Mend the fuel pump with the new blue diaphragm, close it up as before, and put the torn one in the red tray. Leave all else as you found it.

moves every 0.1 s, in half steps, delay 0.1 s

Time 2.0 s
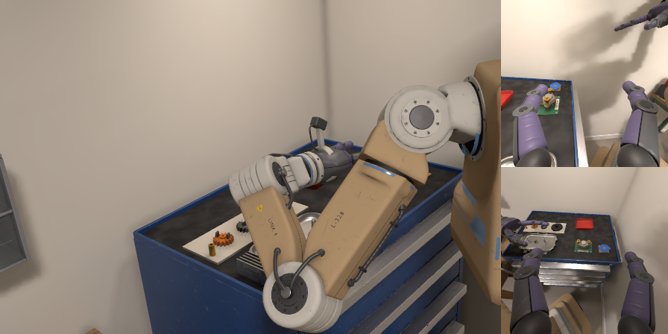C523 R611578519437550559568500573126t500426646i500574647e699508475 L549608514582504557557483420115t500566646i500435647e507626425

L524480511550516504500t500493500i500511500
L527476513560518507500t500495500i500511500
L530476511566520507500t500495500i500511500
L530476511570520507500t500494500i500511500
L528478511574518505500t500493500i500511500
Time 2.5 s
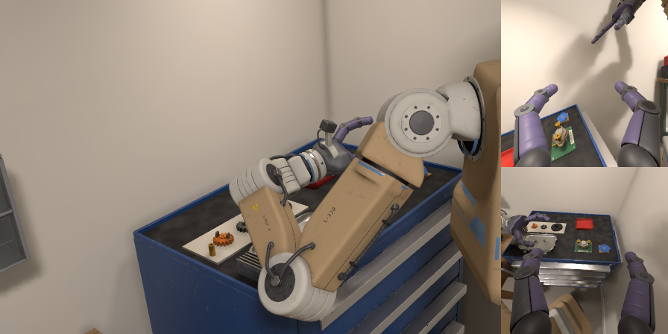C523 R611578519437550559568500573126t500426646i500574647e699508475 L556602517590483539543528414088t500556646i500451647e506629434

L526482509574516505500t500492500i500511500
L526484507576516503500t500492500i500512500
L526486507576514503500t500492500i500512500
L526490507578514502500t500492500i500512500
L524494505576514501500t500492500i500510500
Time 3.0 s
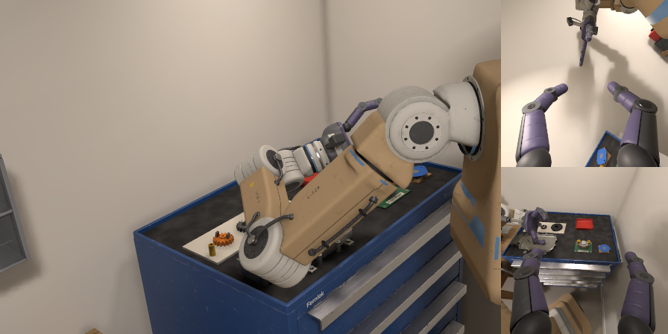C523 R611578519437550559568500573126t500426646i500574647e699508475 L562598519595469508530579447060t500544646i500467647e499624452

L524498505578514500500t500489500i500506500
L524502505578512500500t500488500i500504500
L520504505570512499500t500488500
L518504505566512499500t500491498i500515496
L518506505562512499500t500496500i500501500
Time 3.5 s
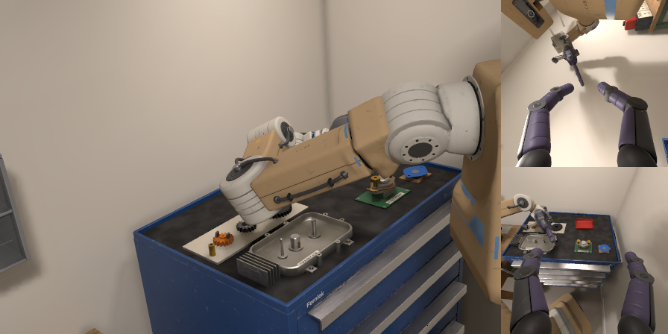C523 R611578519437550559568500573126t500426646i500574647e699508474 L567599521593473476529596505035t500527646i500476647e493606475

L516510505558512499500i500498500
L514510505556512499500
L516512507562514497500
L516516509566518497500
L515522513572520495500
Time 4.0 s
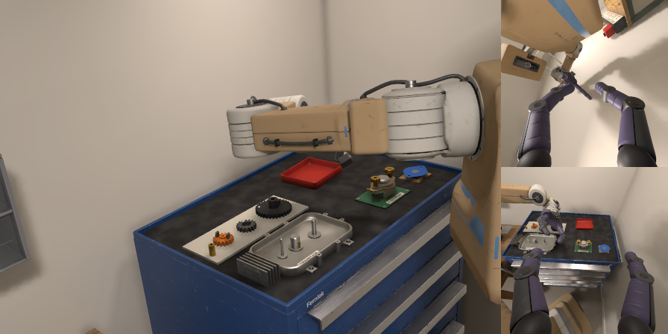C523 R611578519437550559568500573126t500426646i500574647e699508474 L570602523588489455536578551032t500525646i500476646e495586492

L513524517576522495500
L513528521580526496500
L513530523580528496500
L511530527578532496500
L509530528576534497500
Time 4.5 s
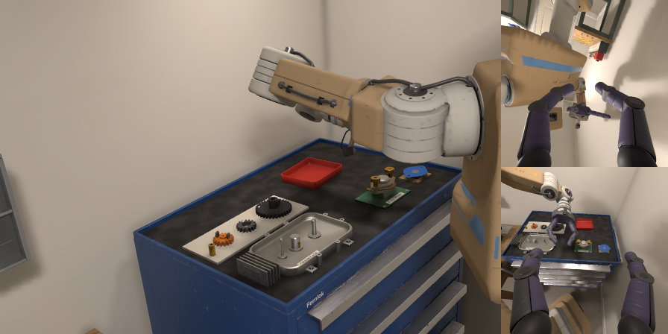C523 R611578519437550559568500573126t500426646i500574647e699508474 L573611528576523439555528579032t500525646i500476646e508567506

L507530530570534499500
L507526528560530501500
L505524528554530500500
L505524532556534501500
L504526538562540505500
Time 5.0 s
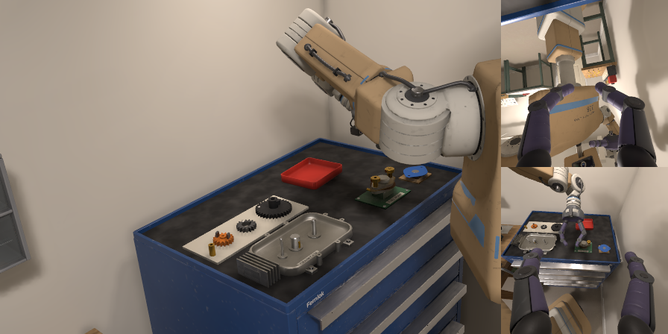C523 R610578519437550559568500573126t500426646i500574647e698508474 L573620537558557442577484562032t500525646i500476646e523554512

L502526544566546509500
L500526548568550511500
L500524554565554515500
L497522556563556521500
L497518556557554523500e548488502
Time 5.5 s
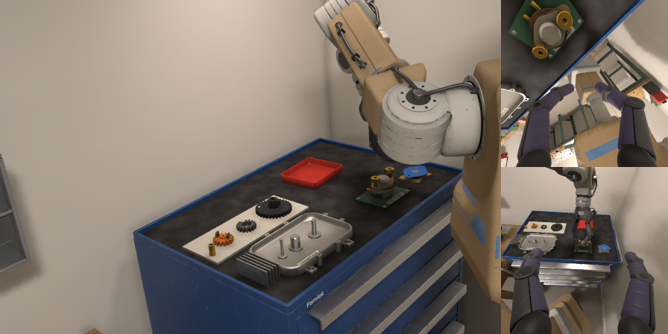C523 R611578519437550559568500573126t500426646i500574647e698508474 L572628551531589466595470508032t500525646i500476646e540546515

L496514554551550524500e540494502
L496510546541542524500e534502504
L498506536531534521500e526506503
L499504524523524517500e520508505
L499500514514514511500e514508505
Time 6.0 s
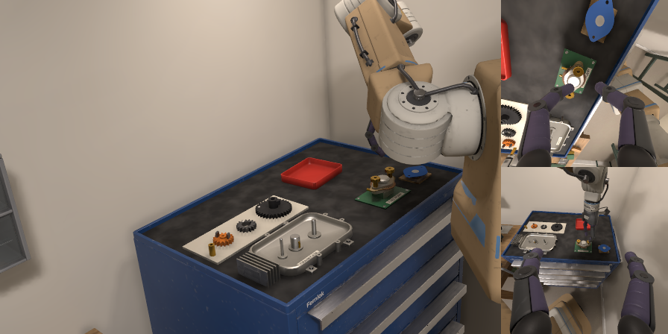C523 R611578519437550559568500573126t500426646i500574647e698508474 L570632565504600496593495463032t500525646i500476646e549544515

L500498504506506506500
L500498500
hold
hold
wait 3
L500496492
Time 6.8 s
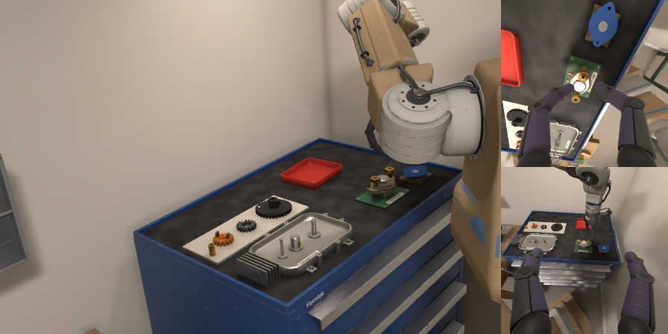C523 R611578519437550559568500573126t500426646i500574647e698508474 L570632567500600500591500459032t500525646i500476646e550545515

hold
hold
hold
L500506498502504500500t500499499i500501500
L500518500502510500500
L500530500500514500500t500499500e501532512
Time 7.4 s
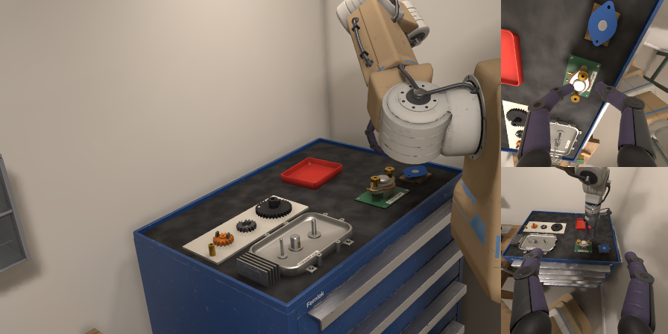C523 R611578519437550559568500573126t500426646i500574647e698508474 L570632566500600500591500458032t500525646i500476646e550545515

L498536500500516500500
L498530500500514500500
L498522500
L500516498500504500500
L500512496
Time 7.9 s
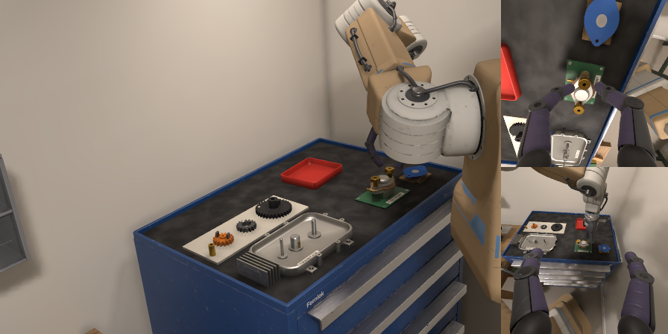C523 R611578519437550559568500573126t500426646i500574647e698508474 L569641567500600500585500448030t500524646i500477646e549550517

L500506496
hold
hold
hold
Lt500494500i500504500
L502498496
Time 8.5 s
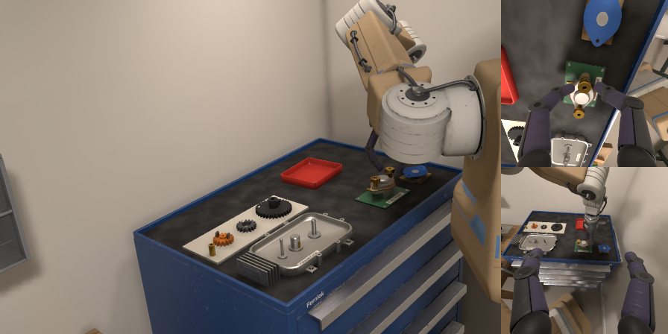C523 R611578519437550559568500573126t500426646i500574647e698508474 L569643567500600500585500447030t500524646i500477646e549552518

Lt500494500i500505500
Lt500494500i500505500
Lt500494500i500505500
Lt500499500i500505500
Lt500488495i500516494
Lt500477488i500532483
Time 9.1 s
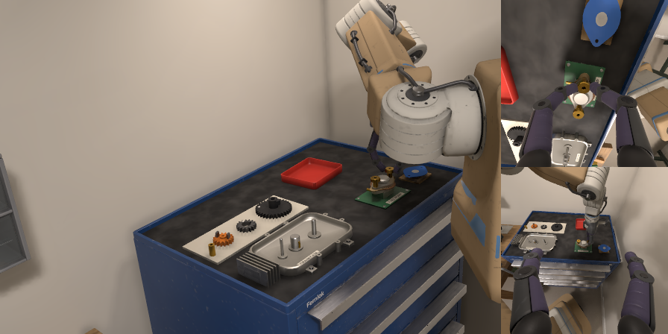C523 R611578519437550559568500573126t500426646i500574647e698508474 L569643567500600500585500447016t500516647i500483647e550552518

Lt500468481i500542472
Lt500470482
L500496496502490500500t500469482i500542473
L500496496502470500500
L500496498500442500500e498524506
L500496498500412500500
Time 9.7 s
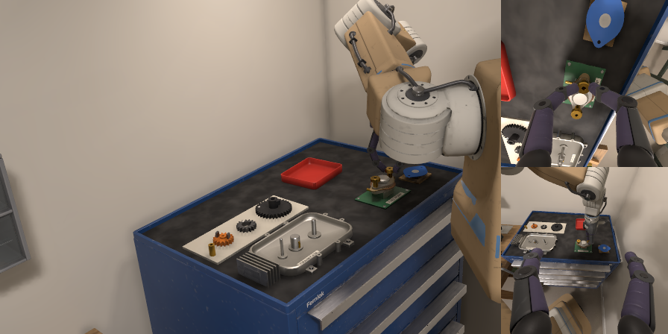C523 R611578519437550559568500573126t500426646i500574647e698508474 L570643567500600501590501455013t500514646i500484646e549552518

L498496496500390500500
L498496496500384500500
L498496496500380500500
L500496496500384500500
L500496494500382500500e504504500
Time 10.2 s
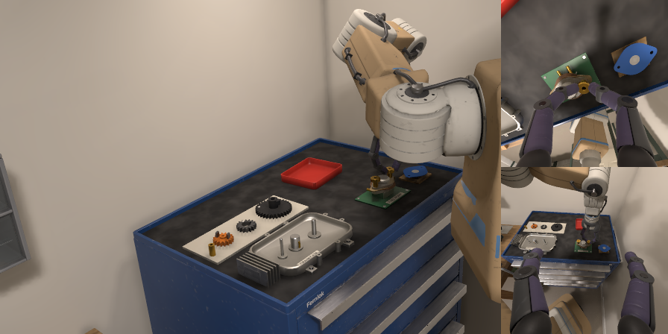C523 R611578519437550559568500573126t500426646i500574647e698508474 L570643568500600500589500546013t500514646i500484646e548558519

L500496494500384500500
L500496494500382500500e504500500
L500496494500382500500e504498500
L500496494500382500500
L502496494500384500500e506502500
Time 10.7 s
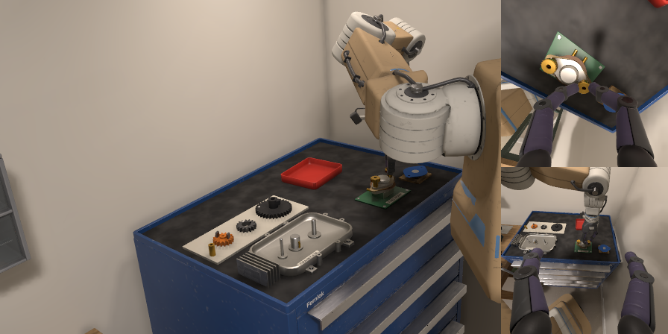C523 R611578519437550559568500573126t500426646i500574647e698508474 L569643568500600500501500600013t500514646i500484646e547559519

L502496494500380500500e508500500
L502496494500382500500e508500500
L502496494500384500500e506502500
L502496494500384500500e506502500
L504496494500382500500e506502500
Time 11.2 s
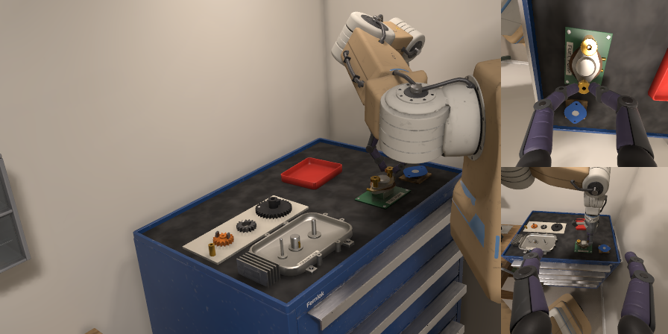C523 R611578519437550559568500573126t500426646i500574647e698508474 L569643567500600500413500549013t500514646i500484646e547559519

L504496496500382500500e506502500
L504496496500380500500e506502500
L504496496500382500500e506502500
L504496496500382500500e506502500
L502496498502382500500e506506502
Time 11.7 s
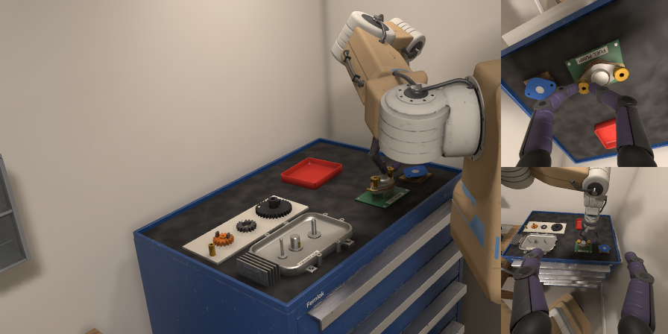C523 R611578519437550559568500573126t500426646i500574647e698508474 L569643567500600500415500447013t500514646i500484646e548559519

L502496498502384500500e506506502
L502496498500382498500e504502500
L502496498500408498500
L502496498500450500500
hold
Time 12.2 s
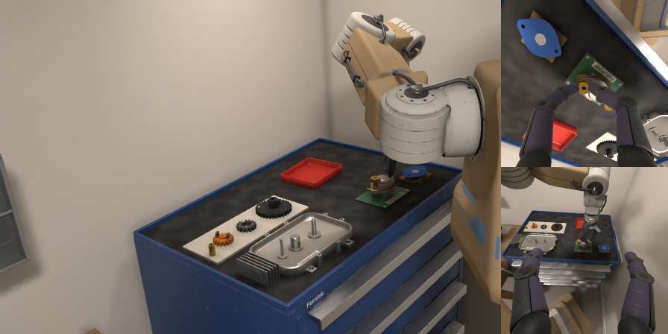C523 R611578519437550559568500573126t500426646i500574647e699508474 L569643567500600500499500400013t500514646i500484646e547559519

hold
L500496498502502500500t500476488i500534481
L500496498502506500500t500492497i500513496
L502496498502522500500t500501500i500499500
L502496498500542500500t500503500i500497500
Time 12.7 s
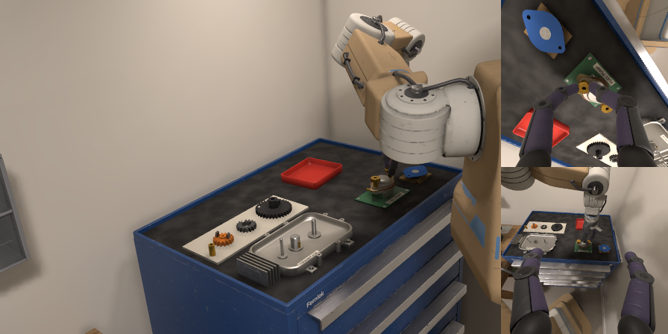C523 R611578519437550559568500573126t500426646i500574647e699508474 L569643567500600500505500400014t500515646i500484646e547559519

L500496496500574500500t500504500i500495500
L500496496500602500500t500506500i500494500
L498496496500614502500t500506499i500496500
L500496496500616502500t500503500i500498500
L500496496500618500500e506492498
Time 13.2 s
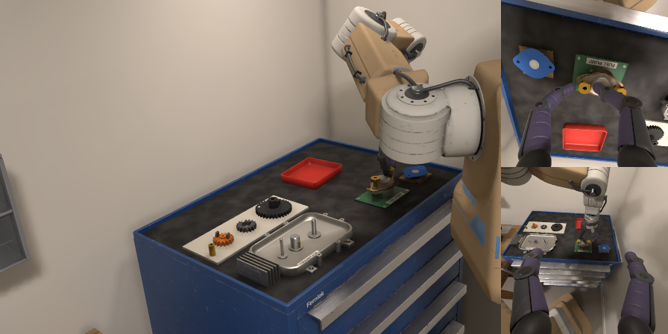C523 R611578519437550559568500573126t500426646i500574647e699508474 L569643567500600500438500421028t500522646i500478646e548556519

L500496496500620500500t500499500e502500500
L500498496500618500500e504506502
L500498496500616500500e506506502
L500498496500618500500e506506502
L500496496500620500500e506506502
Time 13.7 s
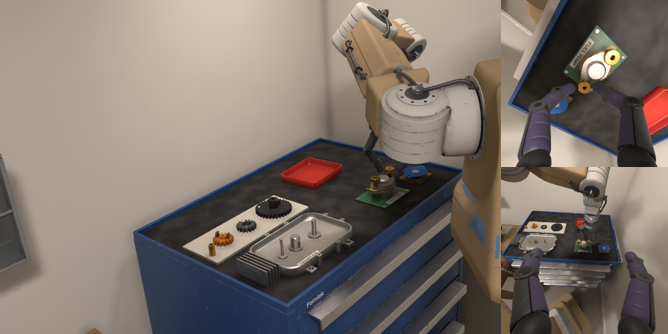C523 R611578519437550559568500573126t500426646i500574647e698508474 L569643567500600500401500516028t500523646i500478646e548555518

L500496496500620500500
L500498496502618500500e504500500
L500498496502616502500e506508502
L500498496500616502500
L502496496500618500500e508504502
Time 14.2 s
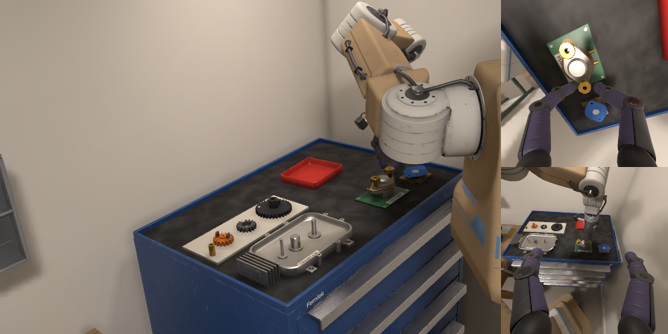C523 R611578519437550559568500573126t500426646i500574647e698508474 L569643567500600500467500594028t500522646i500478646e548555518

L502496496500618500500e504508502
L500498496500616500500e506508502
L500498496500618500500e504502500
L500496498500618500500e504502500
L500498496502620500500e506504502
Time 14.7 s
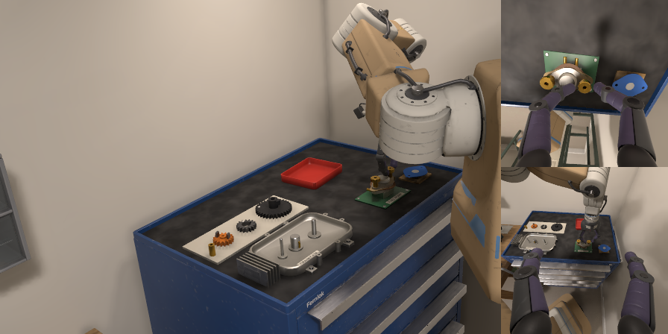C523 R611578519437550559568500573126t500426646i500574647e698508474 L569643567500600500567500574028t500522646i500478646e548555518

L500500496500618500500e504502500
L500498496500618500500e504502500
L500496496500618500500
L500498496502610500500
L500498496502570500500
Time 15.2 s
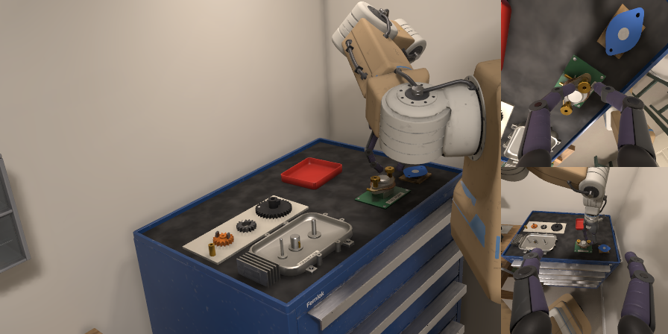C523 R611578519437550559568500573126t500426646i500574647e698508474 L569643567500600500597500476028t500522646i500478646e548554518

L500498496500524500500
hold
hold
Lt500496500i500505500
hold
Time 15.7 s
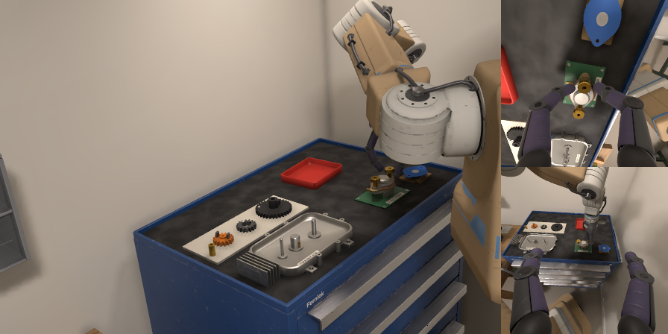C523 R611578519437550559568500573126t500426646i500574647e698508474 L569643567500600500585500447028t500522646i500478646e548553518

Lt500496500
Lt500496500i500505500
Lt500496500i500505500
Lt500498500i500501500
Lt500494497i500509496
Lt500488494i500519491
L500498498500498500500t500482492i500527487
L500496498500482500500t500483493i500525488
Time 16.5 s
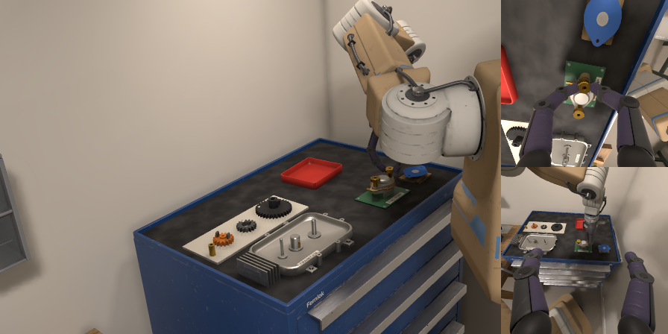C523 R611578519437550559568500573126t500426646i500574647e698508474 L569643567500600500585500448015t500516645i500484646e548553518

L500496496500460500500
L502496496500426500500
L502496498500398500500
L500496498500384500500
L500496496500382500500
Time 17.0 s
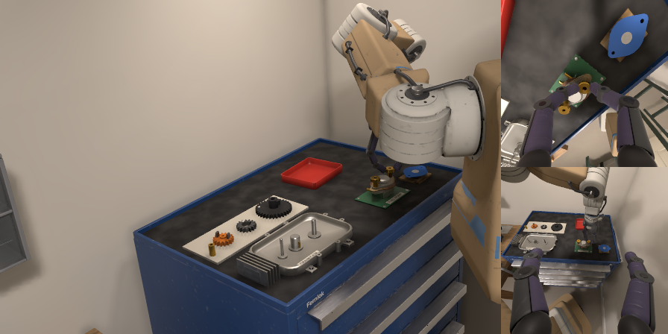C523 R611578519437550559568500573126t500426646i500574647e698508474 L569643567500600500600500505014t500516645i500485646e548555518

L500496496500382502500
L500496496500384502500e508510502
L500496496502382500500e506504502
L500496496502382500500e506498500
L500496496500382500500
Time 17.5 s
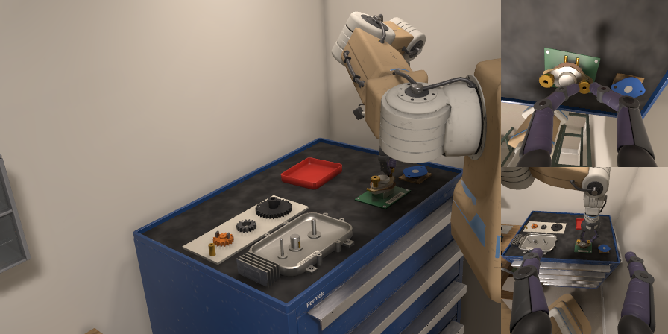C523 R611578519437550559568500573126t500426646i500574647e698508474 L569643567500600500543500590014t500516645i500485646e547559519

L500496496500382500500e508502500
L500498496500380500500e506500500
L500496496500380500500e506500500
R500498496 L500496496500382500500e506502500
L500496496500380500500e506502500
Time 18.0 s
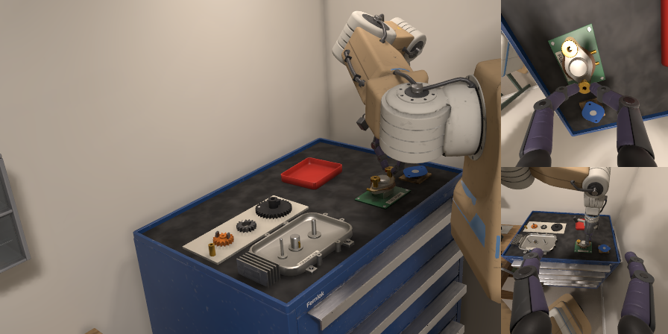C523 R611578519437550559568500573126t500426646i500574647e698508474 L569643567500600500441500581014t500516645i500485646e548559519

L500496496500382500500
L500496496500380500500e504502500
L500496496500382500500
L500496496500382500500e504500500
L500498494500382500500e504500500
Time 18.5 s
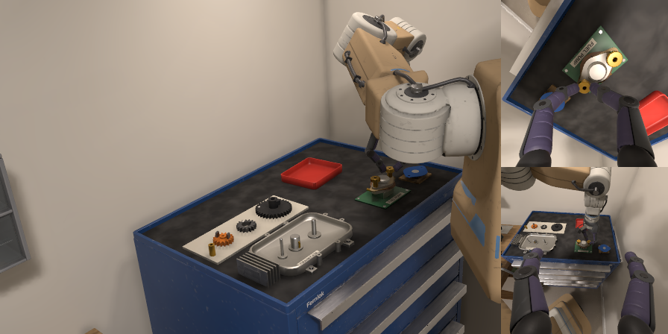C523 R611578519437550559568500573126t500426646i500574647e698508474 L569643567500600500401500487014t500516645i500485646e548559519

L500496496502380500500e502500500
L500496496502384500500e502502500
L500496496500380498500e504502500
L500496496500380498500e506500500
L502496496500388500500
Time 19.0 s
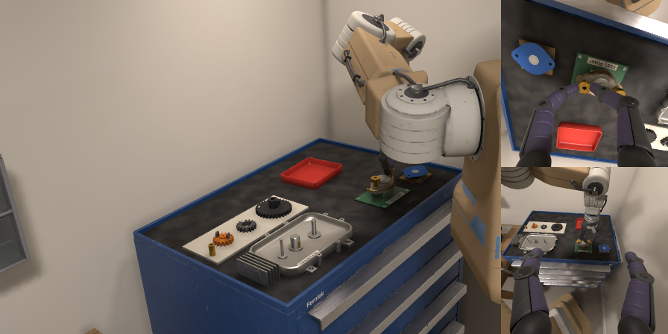C523 R611578519437550559568500573126t500426646i500574647e698508474 L569643567500600500464500407014t500516645i500485646e548559519

L502498496500428500500
hold
hold
hold
Lt500491496i500513495
L500496496502504500500t500501500i500501500
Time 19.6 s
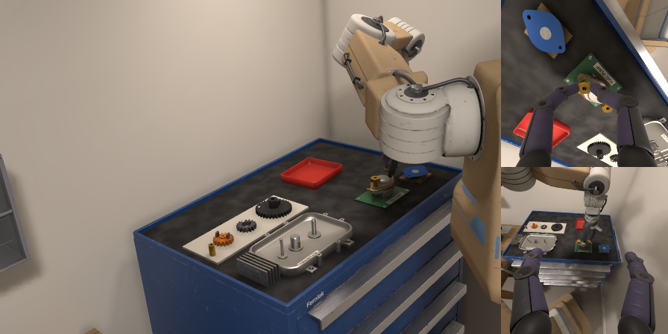C523 R611578519437550559568500573126t500426646i500574647e698508474 L569643567500600500505500400014t500516645i500485646e548560519

L500496496502520500500t500502500i500498500
L502496496500540500500t500504500i500496500
L502496496500572502500
L500496496500600502500e510480496
L500496496500616500500t500501500i500498500
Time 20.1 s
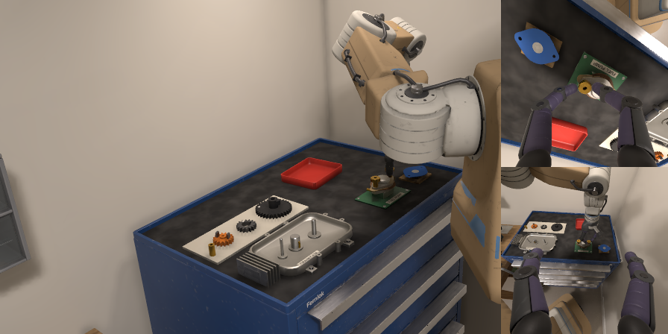C523 R611578519437550559568500573126t500426646i500574647e698508474 L569643568500600500466500406023t500520646i500481646e548558519

L500496494500616500500t500501500i500498500
L500496496500616500500t500502500e506500500
L500496496500620500500
L500498496500618500500i500499500e506508502
L500498496500618502500e506510502
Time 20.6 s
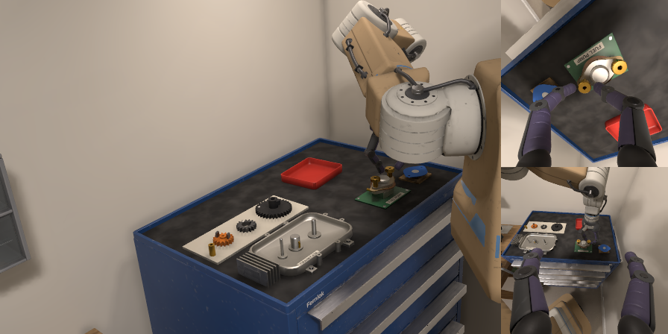C523 R611578519437550559568500573126t500426646i500574647e698508474 L569642567500600500401500484027t500522646i500479646e548554518

L500498496500618502500
L502496496500620500500e506500500
L500496496500618500500e504508502
L500496496500620500500e506512504
L500498496500618502500
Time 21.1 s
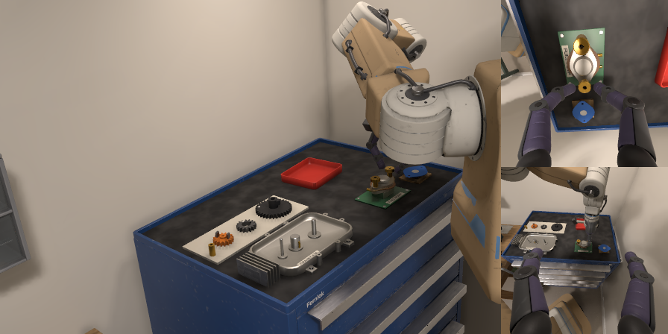C523 R611578519437550559568500573126t500426646i500574647e698508474 L569642567500600500439500579027t500523646i500478646e548555518

L500498496500616500500e506500500
L500498496500616500500e504508502
L500498496500618500500
L500496496500618500500e508506502
L500496496500618500500
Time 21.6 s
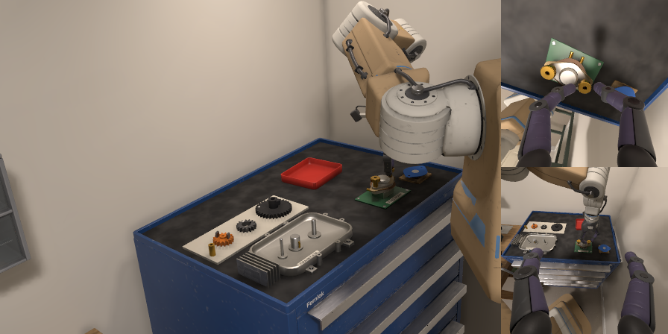C523 R611578519437550559568500573126t500426646i500574647e698508474 L569642567500600500540500591027t500523646i500478646e548555518

L500498496500618500500e504508502
L500498496502620500500
L500498496500618500500e506506502
L500498496500620502500
L502498498500618500500e508496498
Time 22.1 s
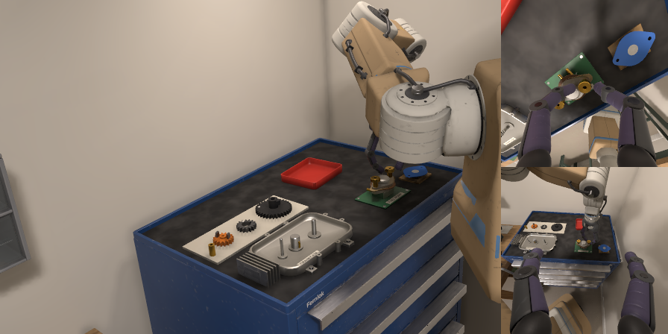C523 R611578519437550559568500573126t500426646i500574647e698508474 L569642567500600500600500508027t500523646i500478646e548555518

L502498496500610500500
L500498496500570500500
L500498496500528500500
hold
L500496498
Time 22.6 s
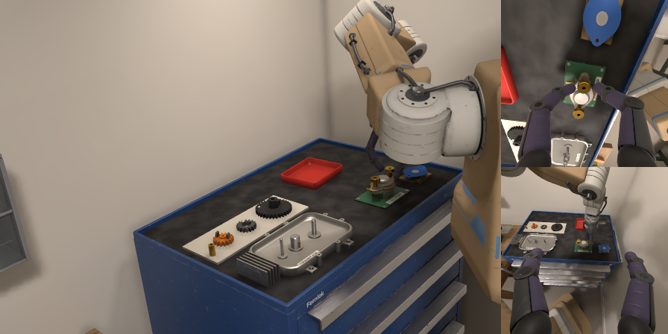C523 R611578519437550559568500573126t500426646i500574647e698508474 L569643567500600500585500447027t500523646i500478646e549553518

Lt500496500i500504500
hold
hold
Lt500496500i500504500
Li500504500
Lt500496500
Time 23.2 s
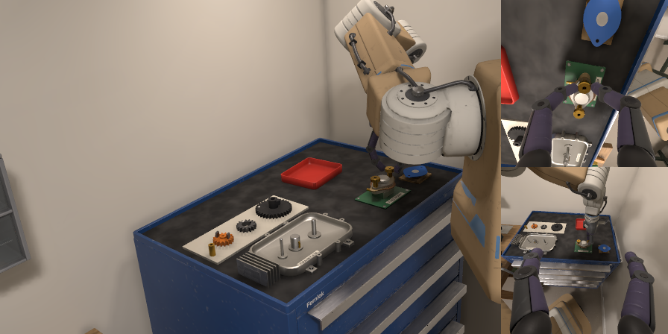C523 R611578519437550559568500573126t500426646i500574647e698508474 L569643567500600500585500447019t500518646i500482646e549553518

Lt500497499i500505498
Lt500491496i500515494
Lt500484492i500524488
Lt500483492i500525488
L500496496502496500500t500483493i500525488
L500496496502480500500
L500496496500458500500
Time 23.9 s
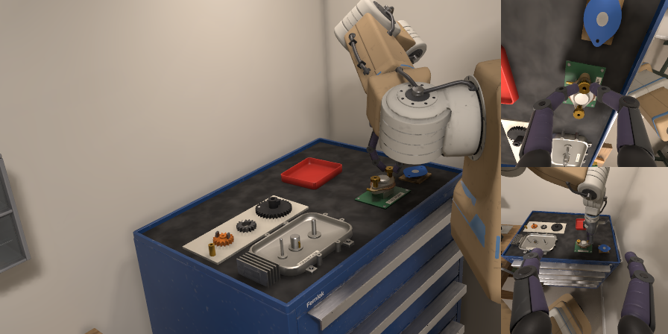C523 R611578519437550559568500573126t500426646i500574647e698508474 L569643567500600500585500448014t500516645i500485646e549553518

L500496498500426500500
L500496498500400500500
L500496496500384500500
L500496496500382500500
L500496496500382500500
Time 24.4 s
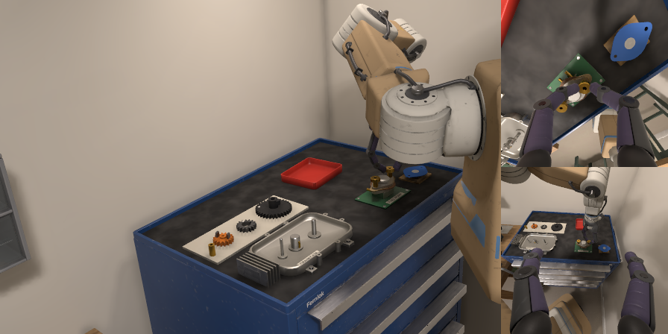C523 R611578519437550559568500573126t500426646i500574647e698508474 L569643567500600500599500516014t500516645i500485646e548556519

L500496496500382500500e504510502
L500496496500382500500
L500496496500380500500e506500500
L500496496500384500500
L500496496500382500500e506500500
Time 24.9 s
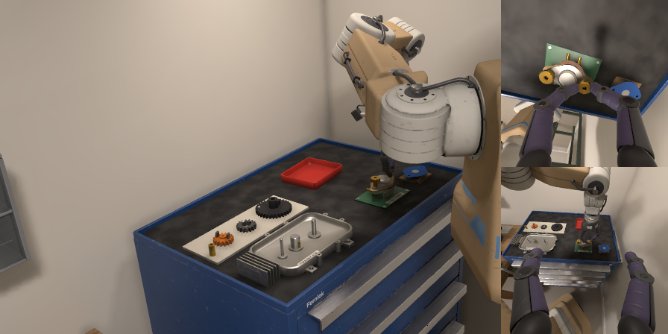C523 R611578519437550559568500573126t500426646i500574647e698508474 L569643567500600500533500594014t500516645i500485646e547559519

L500498496500384500500e506498500
L500496496500380500500e506498500
L500496496500382500500e506502500
L500496496500382500500
L500496496500380500500e504502500
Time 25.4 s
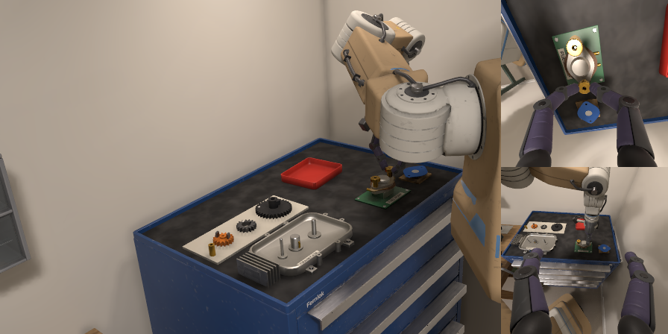C523 R611578519437550559568500573126t500426646i500574647e698508474 L569643567500600500433500574014t500515645i500485646e547558519

L500498496500382500500
L500496496500384500500e508500500
L500496496500382500500e508500500
L500496496500380500500e506500500
L500498496500382500500e502502500
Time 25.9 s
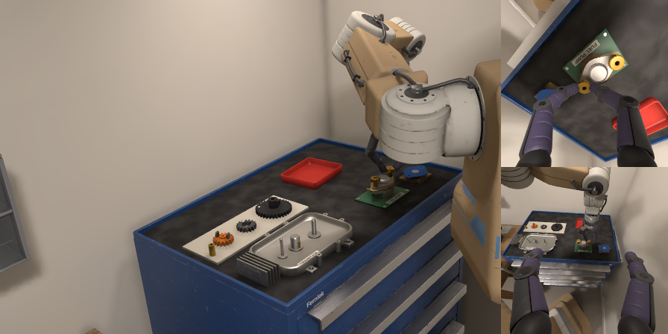C523 R611578519437550559568500573126t500426646i500574647e698508474 L569643567500600500403500476014t500515645i500485646e548559519

L500498496500384500500e504502500
L500496496500382500500e504502500
L500496496500382500500e504502500
L500496496502388500500
L500496496502428500500
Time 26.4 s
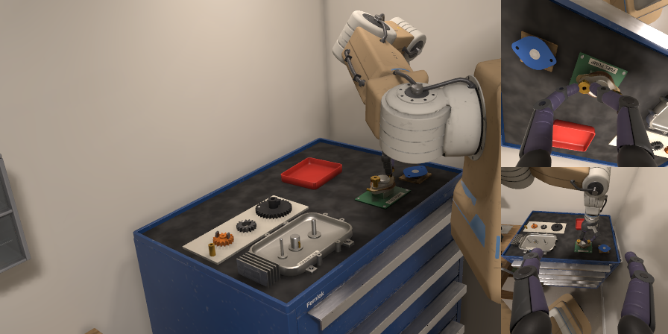C523 R611578519437550559568500573126t500426646i500574647e698508474 L569643567500600500474500403014t500515645i500485646e548558519

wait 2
L500498496500500500500
hold
Lt500487494i500519492
L500496496500502500500t500496498i500507498
L500496496500506500500t500501500i500499500
